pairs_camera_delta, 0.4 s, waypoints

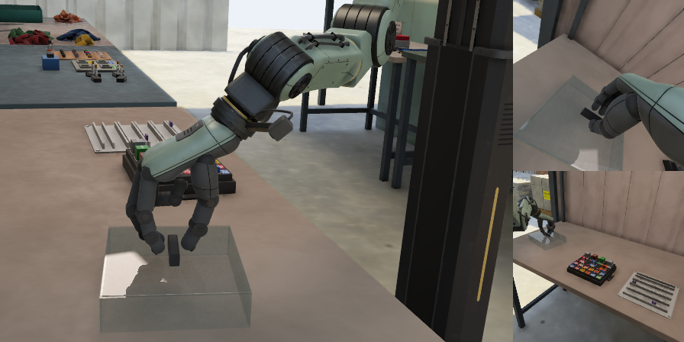R -110 87 866, -9 95 29, -98 -4 -18, 21, tips 20 36 148, 31 76 150, 8 76 150, -13 49 80. Base. Camera 1269, 6 -95 -29

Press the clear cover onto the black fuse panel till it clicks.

position x=+0 y=+6 z=+2 rotation rx=-0.1 ry=+0.0 rz=+0.1 grip=-21 thumb thumb_x=+0 thumb_y=+6 thumb_z=+0 index index_x=+0 index_y=-10 index_z=+0 middle middle_x=+0 middle_y=-8 middle_z=+0 ring ring_x=+0 ring_y=-1 ring_z=+0 | base forward=+0 left=+0 turn_left=+0.0
